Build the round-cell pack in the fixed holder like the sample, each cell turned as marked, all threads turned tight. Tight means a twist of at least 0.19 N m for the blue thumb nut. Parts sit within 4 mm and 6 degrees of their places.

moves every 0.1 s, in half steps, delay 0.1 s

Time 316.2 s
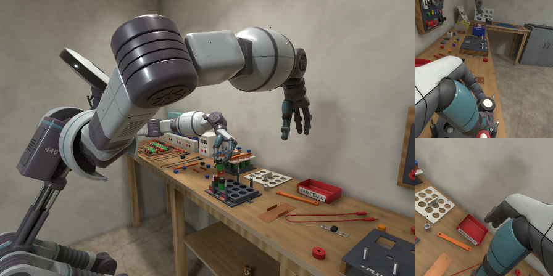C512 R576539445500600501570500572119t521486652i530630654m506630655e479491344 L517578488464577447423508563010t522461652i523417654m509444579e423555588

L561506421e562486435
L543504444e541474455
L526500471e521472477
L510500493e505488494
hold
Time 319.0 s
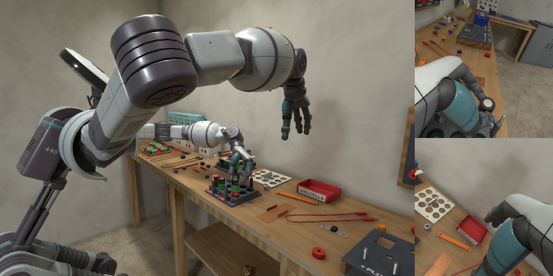C512 R576539445500600501570500572119t521486652i530630654m506630655e479491344 L528595472456572446421498562010t522461652i523417654m509444579e434558574

L501520502
L501516502
L500510500
L500506500
hold
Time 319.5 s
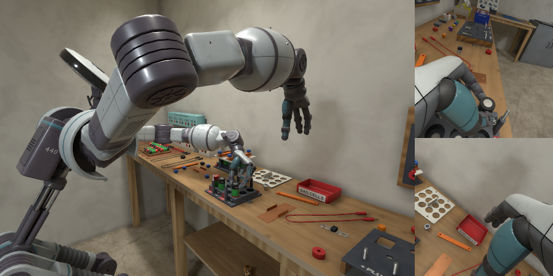C512 R576539445500600501570500572119t521486652i530630654m506630655e479491344 L528599472456571446421498562010t522461652i523417654m509444579e434562573

hold
hold
Lt503483495i502518495
Lt501500500i500501500
Lt500501500i500499500
hold
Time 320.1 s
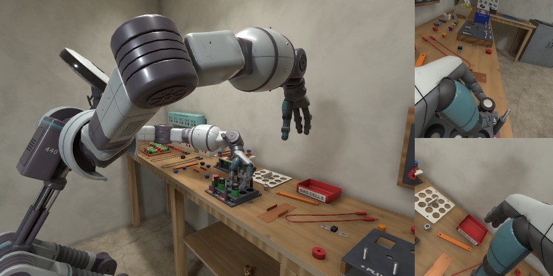C512 R576539445500600501570500572119t521486652i530630654m506630655e479491344 L528600472456572446421498562012t522463653i523416654m509444579e434562573

Lt500500499i500500499
Li500499500
Lt500503500i500497500
Lt500503500i500496500
L500496500i500498500
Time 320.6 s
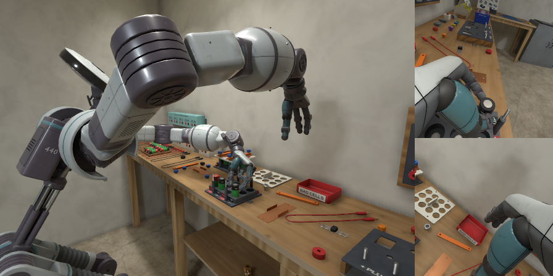C512 R576539445500600501570500572119t521486652i530630654m506630655e479491344 L528599472456572446421498562016t521465652i523413654m509444579e434562573

L500488500t500505500m500501506
L495476506t500505501i500502501m500501514e499480508
L485466521t500500501i499501500
L469464542t500502501i499500500
L451472565i500501500e452488560
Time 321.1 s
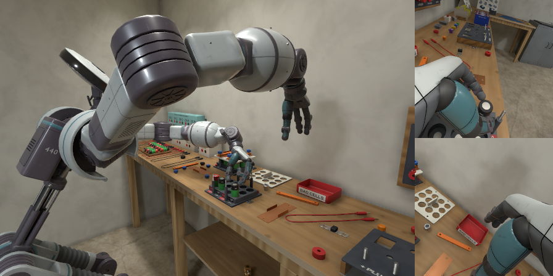C512 R576539445500600501570499572119t521486652i530630654m506630655e479491344 L525593476456572446421498562020t521470653i522411655m509446592e431558578

L439478587e437488573
L432484597e425494577
L427492600e418502575
L427494600e415504570
L427496600501502502500e417500563
